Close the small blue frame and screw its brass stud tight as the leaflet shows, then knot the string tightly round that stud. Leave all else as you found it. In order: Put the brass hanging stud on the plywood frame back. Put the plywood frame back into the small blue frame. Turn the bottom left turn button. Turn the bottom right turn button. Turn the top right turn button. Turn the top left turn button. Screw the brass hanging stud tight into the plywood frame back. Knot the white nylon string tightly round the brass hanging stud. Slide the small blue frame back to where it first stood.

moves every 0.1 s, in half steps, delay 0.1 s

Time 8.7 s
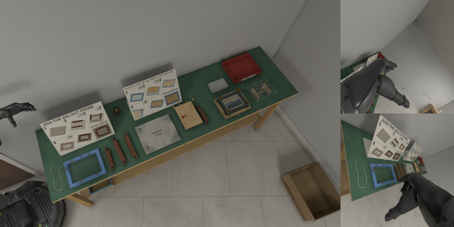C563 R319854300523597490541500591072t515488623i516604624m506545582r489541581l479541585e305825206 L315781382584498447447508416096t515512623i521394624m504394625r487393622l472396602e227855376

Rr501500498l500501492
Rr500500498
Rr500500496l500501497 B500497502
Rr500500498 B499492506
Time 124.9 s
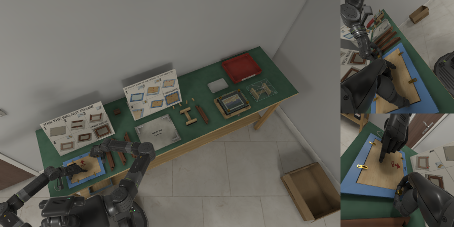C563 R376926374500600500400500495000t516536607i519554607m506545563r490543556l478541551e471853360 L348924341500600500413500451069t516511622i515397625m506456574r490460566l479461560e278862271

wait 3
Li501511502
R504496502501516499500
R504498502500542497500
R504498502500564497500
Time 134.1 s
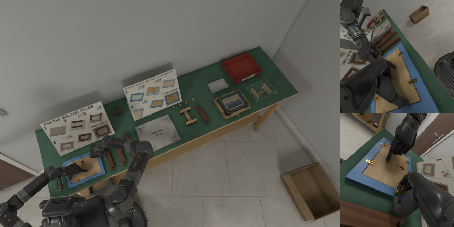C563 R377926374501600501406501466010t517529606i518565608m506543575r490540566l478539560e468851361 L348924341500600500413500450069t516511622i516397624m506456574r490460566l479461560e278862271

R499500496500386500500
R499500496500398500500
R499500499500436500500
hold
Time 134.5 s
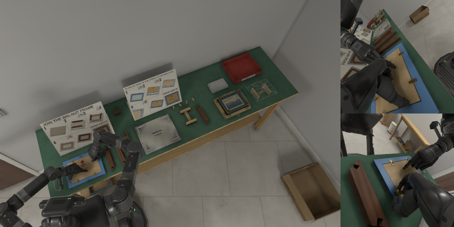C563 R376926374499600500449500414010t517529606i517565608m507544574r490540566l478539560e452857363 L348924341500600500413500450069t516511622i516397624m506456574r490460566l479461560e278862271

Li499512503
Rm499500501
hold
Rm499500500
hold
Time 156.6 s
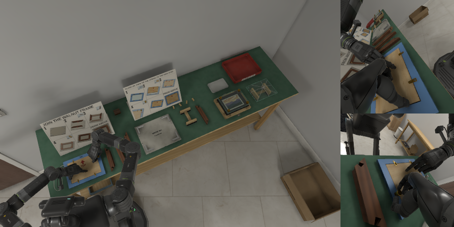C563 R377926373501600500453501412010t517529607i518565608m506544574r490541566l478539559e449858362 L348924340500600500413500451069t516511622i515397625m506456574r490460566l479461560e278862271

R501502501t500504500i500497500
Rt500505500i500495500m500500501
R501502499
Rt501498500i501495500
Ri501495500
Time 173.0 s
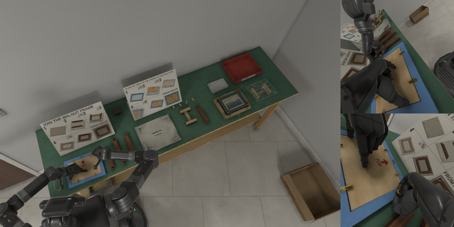C563 R379926372501600500409501542010t517529607i517565608m506544572r490540566l478539559e477862353 L348924340500600501413500451068t516511622i515398624m506456574r490460566l479461560e278862271

R499504501500420500500
R499504501499422499500
R497504500499418499500m500500504
R496504498497408500500
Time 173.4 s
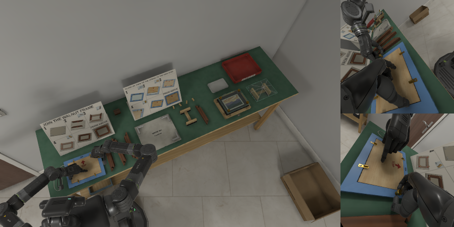C563 R379926373501600501400501490010t517529607i517565608m506544574r490540566l478539559e473855358 L348924340500600500413500451068t516510622i515398624m506456574r490460566l479461560e278862271

R496504496497398500500
R497504494499388499500m499501503
R500504494499396499500
R502504496499432499500m500501502
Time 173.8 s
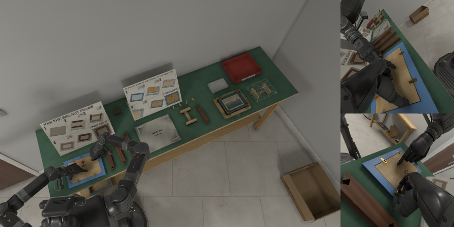C563 R378926373500600501427501432010t517529607i517565608m506543575r490540566l478539559e460857361 L348924340500600500413500451068t516511622i515398624m506456574r490460566l479461560e278862271

hold
R504502499m500501501
hold
hold
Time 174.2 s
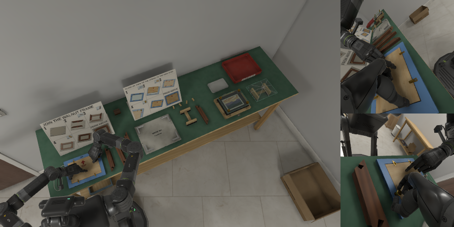C563 R378926372499600501450500414010t517529607i517565608m506544576r490540566l478539559e453857362 L348924340500600500413500451068t516510623i516398624m506456574r490460566l479461560e278862271

Rm500501500
Rm500500499
hold
Rm500499500
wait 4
Rt500502500i500498500
Rt501505500i501495500
R503502503t501502500i501495500 Li499511502
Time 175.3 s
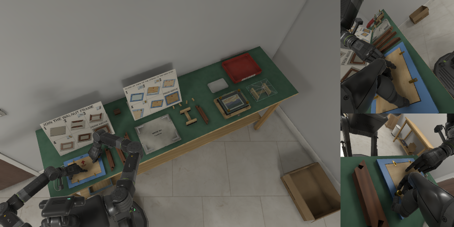C563 R378926372500600501450501414009t517530607i518564608m506544575r490540566l478539559e452857362 L348924340500600500413500451068t516510623i516398624m506456574r490460566l479461560e278862271

Rt500499500i500494500
Ri500495500
Ri501494500
Rt500500499i500499499
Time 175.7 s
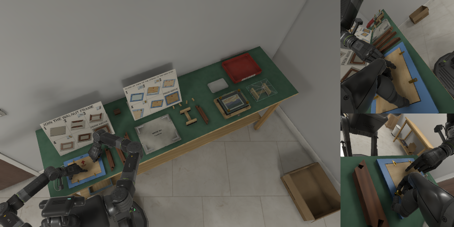C563 R378926372500600501450501414006t517530607i518558609m506544574r490540566l478539559e452857362 L348924340500600500413500451068t516510623i515397624m506456574r490460566l479461560e278862271

Rt501507497i501495496m500500499r500500499
Rt501514494i502489492m500500497r500500497l501500498
Rt502518491i504484489m500500497
Rm500500497r500500497l501501497
Rt502518490i503484490m500500497r500500497
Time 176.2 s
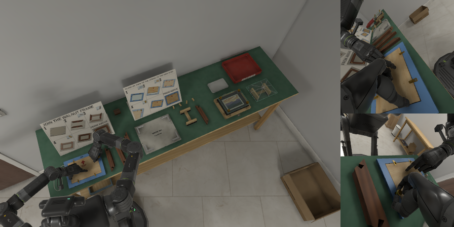C563 R378927372500600501450501414001t518533606i519554607m506544571r490540564l479539558e452858362 L348924340500600500413500451068t516510623i515397624m506456574r490460566l479461560e278862271

Rm500500497r500500497l500500498 Li499511503
Rt502518490i503485492m500500497r500500497l500500498
Rt502518489i503484491m500500497r500500497l500500498
hold
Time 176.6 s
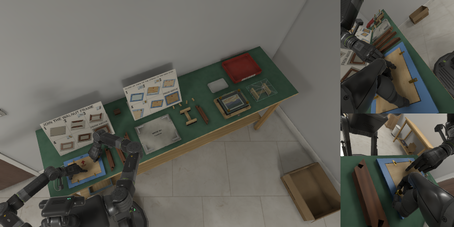C563 R377927372500600500450500414000t518535607i519553606m506544567r490540560l479540554e452858362 L348924340500600500413500451068t516510623i515398625m506456574r490460566l479461560e278862272

Rt502519488m500500497r500501498l500501498
hold
hold
Rm500501499r499501499l500501499
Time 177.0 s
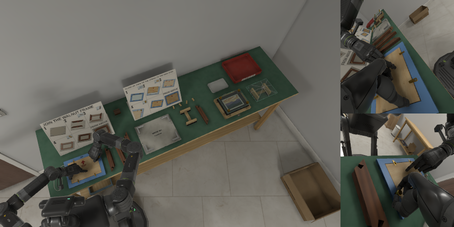C563 R377927372500600500450500414000t518535607i519553607m506544564r491541557l479541552e452858362 L348924340500600500413500451068t516510623i515398625m506456574r490460566l479461560e278862272

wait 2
Rr500501499
hold
Li499510502
Li498510502
R506496500500524500500e527492500
R507496502500554500500
R508496503500578500500
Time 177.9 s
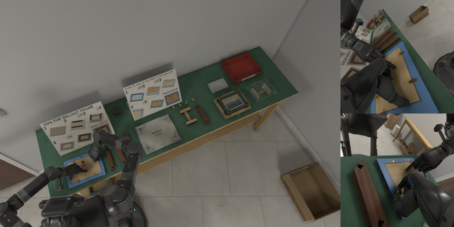C563 R377927372500600500446500416000t517535607i519553607m506545563r490543556l478542551e453857362 L348924340500600500413500451068t516510623i515398625m506456574r490460566l479461560e278862272

R507496502501584499500t504520487
R508498503501584499500
R508498503501586499500e564478490
R507498502500584500500e554478491
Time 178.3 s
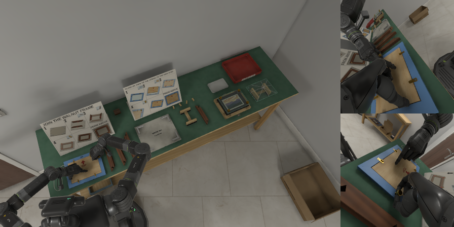C563 R378927372500600500411501454000t515535607i519553607m506545563r490543556l478542551e466857360 L348924340500600500413500451068t516510623i515398625m506456574r490460566l479461560e278862271

R508498500500582500500e547498484
R507498499500582500500e541532468 Li499511502
R507498499500584500500
R507498499500584500500e520552463
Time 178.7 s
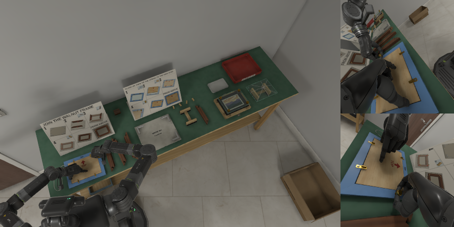C563 R378927373500600500400500507000t515535607i519553607m506545563r490543556l478542551e475857357 L348924340500600500413500451068t516510623i515398625m506456574r490460566l479461560e278862272

R506498500501586499500
R503498500501586499500
R503498500501588499500
R504496499501588499500
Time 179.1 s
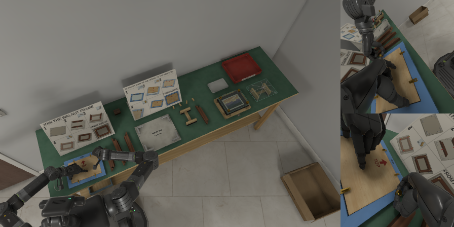C563 R379927373500600499423500563000t515535607i519553607m506545563r490543556l478542551e475870349 L348924340500600500413500451068t516510623i516398625m506456574r490460566l479461560e278862271

R503496500501588499500 Li498511502
R501496499500586500500e443550482
R501496499500586500500t506520486i503484491
R501496499499586499500
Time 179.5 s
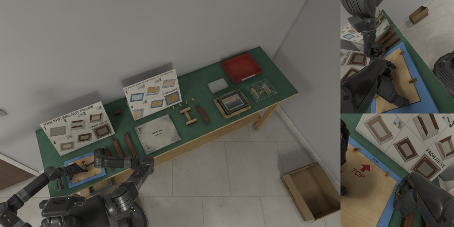C563 R379927372500600500462500593000t515535607i519553607m506545563r490543556l478542551e468878345 L348924340500600500413500451068t516510623i516398625m506456574r490460566l479461560e278862271

R501496499500584497500
R500496497500564497500
hold
R499496499500512500500
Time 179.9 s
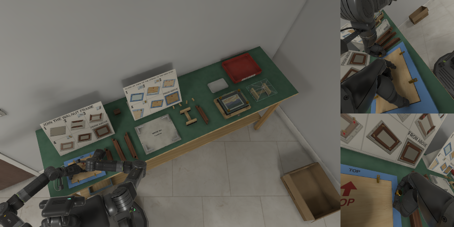C563 R380927372500600500512500599000t515535607i519553607m506545563r490543556l478542551e455886341 L348924340500600500413500451068t516510623i516398625m506456574r490460566l479461560e278862271

hold
Rt506521485i503483491
hold
Li497511502
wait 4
Li498511502
Rt507521484
hold
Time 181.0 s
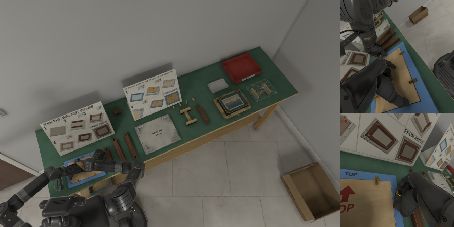C563 R380927372500600500517500599000t515535608i519552608m506545563r490543556l478542551e454886341 L348924340500600500413500451068t515510622i515398624m506456574r490460566l479461560e278862271

hold
hold
hold
Rt507522484
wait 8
Rt508523483i503484491
hold
hold
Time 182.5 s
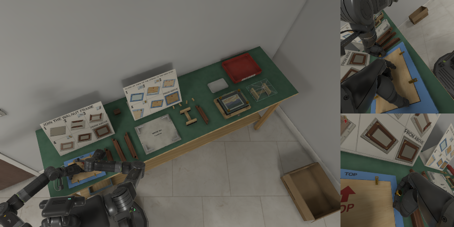C563 R380927372500600500517500599000t516535608i519552608m506545563r490543556l478542551e454886341 L348924340500600500413500451068t515510622i515398624m506456574r490460566l479461560e278862271

hold
Rt507520485i502487493
Rt507517488i502489496m500499501r500500501
Rt505513491i501491497m500499502l500499501
Rt505512493i501492498m500499503r500499502l501499502 Li499511502
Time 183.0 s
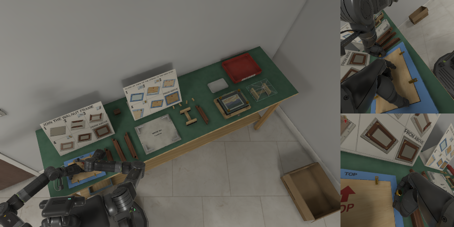C563 R380927372500600500517500599000t516535608i519553608m506545563r490543556l478542551e454886341 L348924340500600500413500451068t515510622i515398624m506456574r490460566l479461560e278862271

hold
R499498499
Rt505513491i502492497m500500502r500500502l500500501
hold
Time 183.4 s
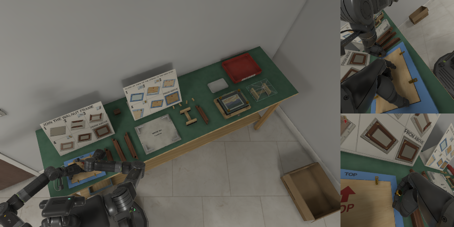C563 R380927372500600500517500599000t517535608i520552608m506544566r490542559l479541553e454886341 L348924340500600500413500451068t516510622i515398624m506456574r490460566l479461560e278862271

hold
R497500500t502512493
R496500501t501512492i497491496
hold
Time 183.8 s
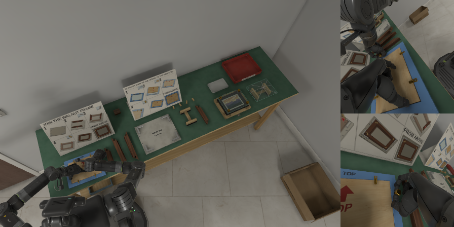C563 R381927372500600500517500598000t519534608i524552607m506544568r490542560l478541554e455886341 L348924340500600500413500451068t515511622i515398624m506456574r490460566l479461560e278862271

Rt503513492
hold
Rt504514491i500492497
R499500501500500500500t505515490i501491496
hold
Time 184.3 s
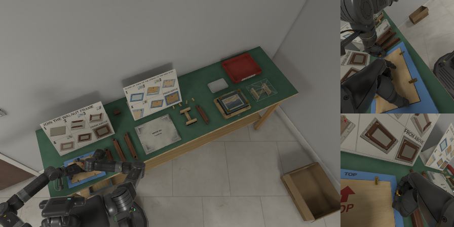C563 R380927372499600500517500599000t517534608i520552607m506544568r490542560l478541554e454886341 L348924340500600500413500451068t516510623i516398624m506456574r490460566l479461560e278862271

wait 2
Rt504514491i501492497m500500499r500500499
Rt502506497i501497499 Li498511502
Rt500499500i500500501m500500501r500500501
Ri500501500m500500501r500500501
Rt500498499i499502500
Rt500498499i499503500
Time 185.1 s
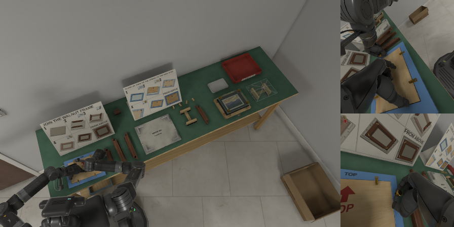C563 R380927372499600500517500599001t517532608i519553607m506544568r490542560l478541554e454886341 L348924340500600500413500451068t515510623i515397624m506456574r490460566l479461560e278862271

Rt500496500i499506501
Rt500493499i498514501m500500502r500500502l500500502
Rt501496499i498515501
Rt501501499i498513501m500500502r500500502
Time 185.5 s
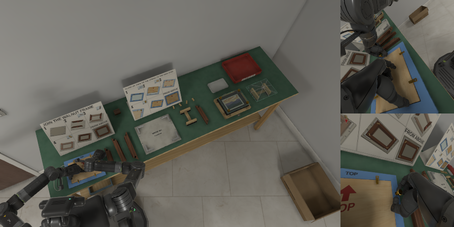C563 R380927372499600500517500599012t517526607i518562607m506544569r490542561l478541555e454886341 L348924340500600500413500451068t515510623i515397624m506456574r490460566l479461560e278862272

R500500503500498500500i500501501m500500504r500500502l500500502
R499498501499466499500i500497500m500500504
R496498501499422499500t500501500r500500502l500500502
R496498501499392499500i500498500m500500502e592442529
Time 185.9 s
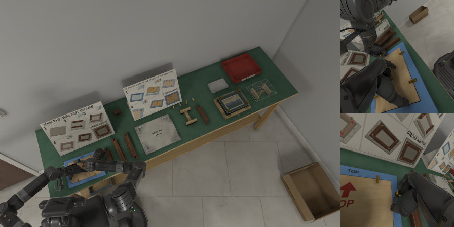C563 R380927372500600500503500600012t518529606i517566608m506544573r490542564l478541557e456885341 L348924340500600500413500451068t515510623i515397624m506456574r490460566l479461560e278862272

R499500501499382499500r500499501l500499501
R499500501499380501500r500499501
R497502500499380501500l501499501
R494500500499390501500e537420540
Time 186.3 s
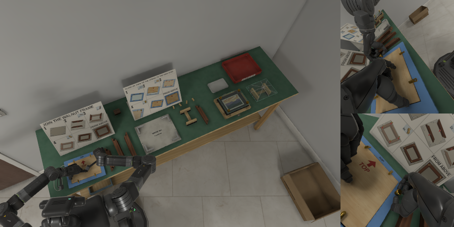C563 R380927372501600500432501574010t518529606i517565608m507544574r490541565l478540559e473874347 L348924340500600500413500451068t515510623i515397624m506456574r490460566l479461560e278862271

R494500500499404501500m499500501r500500501
R496500501499416501500
R496502501499420501500
R496502501499420501500m500500502
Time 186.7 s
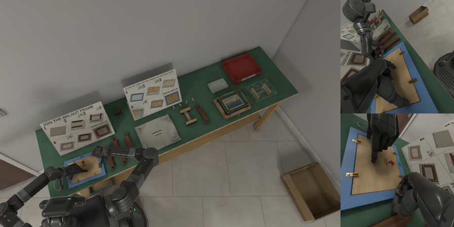C563 R379927373501600501401501512010t518529606i517565608m506543573r490541566l479539559e476858355 L348924340500600500413500451068t515510622i515398624m506456574r490460566l479461560e278862271

R496500501497418500500
R496500498499412499500
R494500497500404500500m500500502
R496500496499394501500
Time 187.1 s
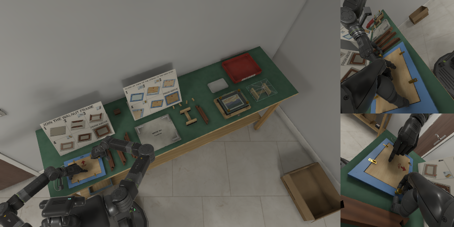C563 R379927373501600501407501464010t518529606i517565608m506543574r490541566l479539559e470857358 L348924340500600500413500451068t515510622i515398624m506456574r490460566l479461560e278862271

R496500496499386501500m500501502
R497500497500408500500 Li499511503
R499502499500450500500
hold
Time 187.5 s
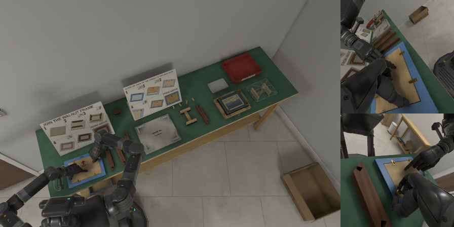C563 R378926372499600500449500414010t518529606i517565608m506543575r490541566l479539559e453859362 L348924340500600500413500451068t516510623i516398625m506456574r490460566l479461560e278862272

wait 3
Li498511502
Rm501500501
hold
hold
Rm500501500
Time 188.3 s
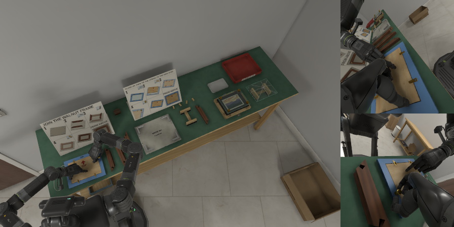C563 R378926372499600500450500413011t518529606i517565608m507544574r490541566l479539559e453859362 L348924340500600500413500451068t516510623i515398625m506456574r490460566l479461560e278862271

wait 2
R503502497
Rt500503500i500497500m499500500e506494503
R503502497t500505500i501495500m499499500
Ri501495500
Rt500498500i501495500
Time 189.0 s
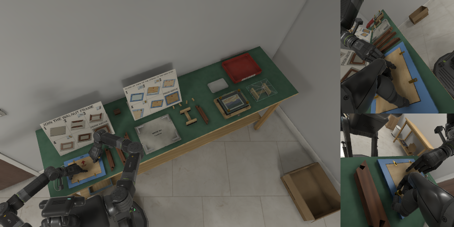C563 R378926372499600500450500413006t517532607i518561608m506544573r490541566l479539559e453858362 L348924340500600500413500451068t516510623i515398625m506456574r490460566l479461560e278862272

R503504500i500495500
Ri500497500
Rt501507497i501494496m501500500r500500499l500500499
Rt501514494i502489492m500500497r500500497l500500497
Rt502518491i504484489m500500497
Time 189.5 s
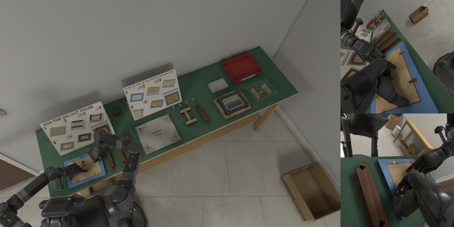C563 R378926372499600500450500413005t518531606i518557608m506543573r490541566l479539559e453858362 L348924340500600500413500451068t516510623i515398625m506456574r490460566l479461560e278862272

Rm500500497r500500497l501500497
Rt502517491i503485490m500500497r500500497
Rt502517491r500500497l501501498
Rt501518490i503485491m500500497r500500497l500500498
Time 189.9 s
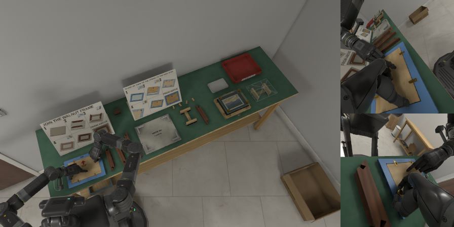C563 R379927372499600500450500413000t518535606i519554606m506544567r490540561l479539555e453858362 L348924340500600500413500451068t516510623i515398625m506456574r490460566l479461560e278862272

Ri503485491m500500497r500500497l500500498
hold
Rt501518489i503484491m500501498r499501498l500501498
hold
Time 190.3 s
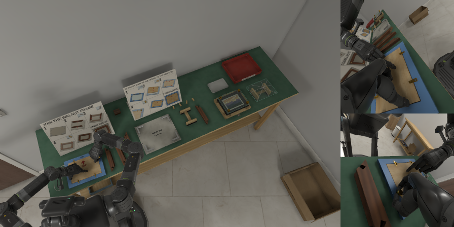C563 R379927372499600500450500413000t518536606i519554606m506544564r491540558l479540553e453858362 L348924340500600500413500451068t516510623i515398625m506456574r490460566l479461560e278862272

hold
Rt502519487r500501499l500501499
hold
hold
Ri503484490r500501499
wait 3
R501496501501532499500
R501496504501562499500
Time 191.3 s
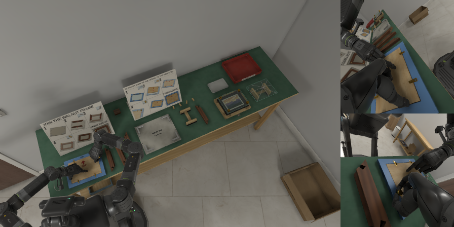C563 R378927372499600500449500414000t518536607i519554607m506545563r490542556l478542551e455858362 L348924340500600500413500451068t516510623i515398625m506456574r490460566l479461560e278862272

R501496504501582499500
R501496504501586499500
R501498504501586499500e567486487
R503498506501586499500
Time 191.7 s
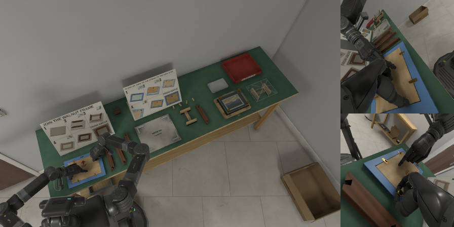C563 R379927372501600500417501444000t517536607i519554607m506545563r490542556l478542551e464859360 L348924340500600500413500451068t516510623i515398625m506456574r490460566l479461560e278862271

R504498504500586500500
R503498503501586501500e546510477
R503498503501586501500e540538463
R504498502500586500500
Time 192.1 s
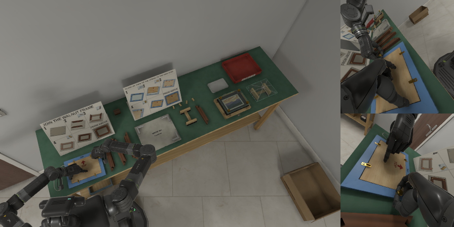C563 R379927372501600500400501497000t517536607i519554607m506545563r490542556l478542551e474857357 L348924340500600500413500451068t516510623i515398625m506456574r490460566l479461560e278862272

R504498502500586500500
R504498502501586499500
R504498502503586500500t504520486i503484491r500501500
R504496502500586500500
